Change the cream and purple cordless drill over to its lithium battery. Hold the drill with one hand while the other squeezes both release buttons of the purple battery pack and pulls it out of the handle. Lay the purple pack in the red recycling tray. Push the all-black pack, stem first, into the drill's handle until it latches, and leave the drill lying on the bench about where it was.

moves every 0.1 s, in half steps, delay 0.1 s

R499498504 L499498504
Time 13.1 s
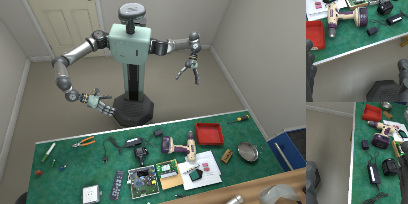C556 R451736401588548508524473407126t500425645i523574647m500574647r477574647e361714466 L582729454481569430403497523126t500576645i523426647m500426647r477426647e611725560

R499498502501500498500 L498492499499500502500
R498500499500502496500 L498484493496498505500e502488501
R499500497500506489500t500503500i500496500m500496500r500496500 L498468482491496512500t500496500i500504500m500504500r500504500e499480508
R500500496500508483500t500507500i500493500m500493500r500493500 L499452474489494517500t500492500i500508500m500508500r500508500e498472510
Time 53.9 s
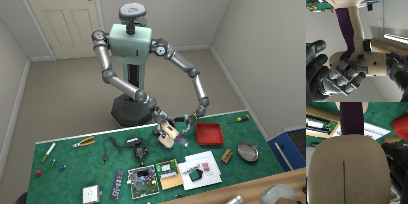C556 R548766371557564449567499574071t500454645i523542647m500542647r477542647e444724451 L566779383416505446552480417092t500556645i523445647m500446647r477446647e608752498

Rt500504500i500495500m500495500r500495500 L499498504
Rt500504500i500495500m500495500r500495500
R499498504t500504500i500495500m500495500r500495500
Rt500505500i500495500m500495500r500495500
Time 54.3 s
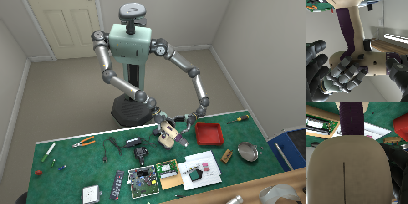C556 R548766371557564449567499574060t500458645i523536647m500536647r477536647e444725451 L566779383416505446552480417092t500556645i523445647m500446647r477446647e608752498

Rt500505500i500495500m500495500r500495500
Rt500505500i500495500m500495500r500495500
Rt500505500i500495500m500495500r500495500
Rt500500499i500495500m500495500r500499500
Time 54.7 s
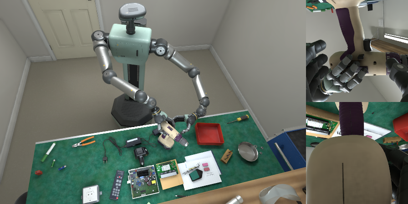C556 R548766372557564449567499574051t500462645i523531647m500531647r477532647e444725451 L566779383416505446552480417092t500556645i523445647m500446647r477446647e608752498

Ri500495500m500495500
Ri500494500m500494500
Ri500494500m500499500
Ri500494500 Lt500501500r500499500
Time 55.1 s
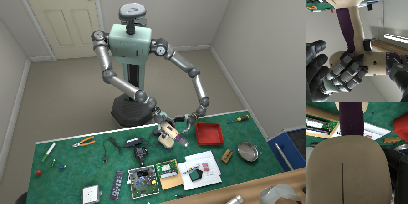C556 R549766372557564449567499574048t500461645i523524647m500527647r477532647e444725451 L566779383416505446552480417092t500556645i523445647m500446647r477446647e608752498

Ri500494500 Lt500504500i500492499m500497500r500491499
Rt500510499i500495498m500493498r500494499 Lt500510501i500476496m500490501r500479497
Rt500529493i500486495m500484495r500484496 Lt500516500i500465490m500485500r500468492
Rt500544483i500478491m500476492r500476493 Lt500514500i500466486m500485499r500464485
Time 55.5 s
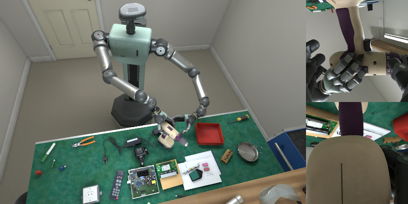C556 R549766372557564449567499574045t500464645i523522647m500526646r477531647e444725451 L566779383416505446552480417111t500565646i523423644m500436648r477425644e608752498

Rt500546479i500475490m500474491r500474492 Lt500511499i500478488m500490499r500473485
Rt500545478i500474489m500472490r500472491 Lr500484490
Ri500473489 Li500494495
Li500495496
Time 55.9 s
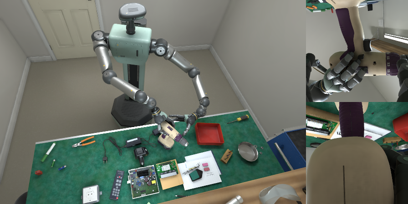C556 R548766371557564449567499574042t500466644i523521646m500525646r477531646e444725451 L566779383416505446552480417126t500575645i523401632m500426646r477398630e608752498

Rt500549474i500471487m500469488r500469489
R496490505
R496484505
R496472505
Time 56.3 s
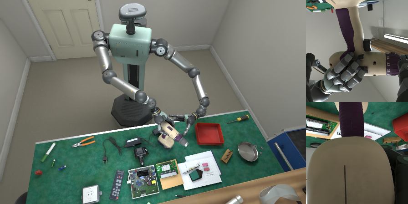C556 R548766371557565449567499574042t500466644i523521646m500525646r477531646e444724451 L566779383416505446552480417126t500576645i523397629m500426646r477398629e608752498

R496454505
R498430506 L495492507
R496414509 L489490511500500500500t500498500m500502500
R482406512500502496500 L478484517504498506500t500494500m500506500
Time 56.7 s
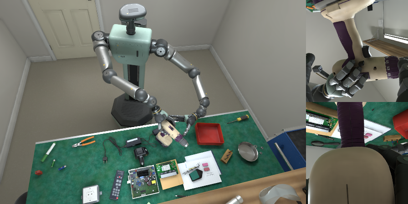C556 R548757371556565449567499574042t500466644i523521646m500525647r477531646e445719450 L566778383416505446552480417126t500575645i523397629m500426647r477398629e608752499

R469420507502506494500 L464476521509496510500t500492500m500508500
R456440502504508491500 L445466530513494516500t500490500m500510500
R447462499506510490500 L432456536515492521500t500490500m500510500
R441468499508512486500 L421450543519490524500t500491500m500505500e465564551
